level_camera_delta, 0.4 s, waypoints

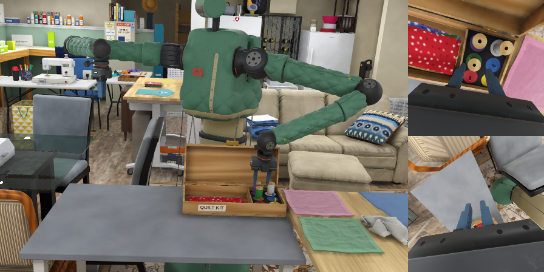R -455 363 1876, 0 100 0, 23 0 97, 20. L 291 702 1729, -1 98 20, 100 0 4, 46. Base. Camera 836, 1 28 96, 100 -5 0

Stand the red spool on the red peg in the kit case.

R500500500 L558471485496461499500 B500500500
